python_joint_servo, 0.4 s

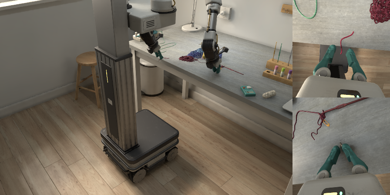R joints 11 87 -30 117 -37 -62 -156, 291 -374 777, 47 0 -88, 0 -100 0, 6. L joints 11 114 35 126 13 -88 136, 185 -4 775, 46 -6 -88, -13 -99 0, 27. Torso joints 773. Camera -835 -1164 1456, 52 66 -54, 78 -63 -3
right.servo_j([0.188, 1.518, -0.527, 2.043, -0.645, -1.084, -2.720])
right.gripper.move(0.006)
left.servo_j([0.199, 1.989, 0.604, 2.204, 0.235, -1.538, 2.368])
left.gripper.move(0.027)
torso.move(0.773)

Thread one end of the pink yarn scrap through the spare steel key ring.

right.servo_j([0.187, 1.515, -0.528, 2.046, -0.647, -1.084, -2.720])
right.gripper.move(0.008)
left.servo_j([0.120, 1.990, 0.591, 2.144, 0.255, -1.502, 2.432])
left.gripper.move(0.015)
torso.move(0.772)
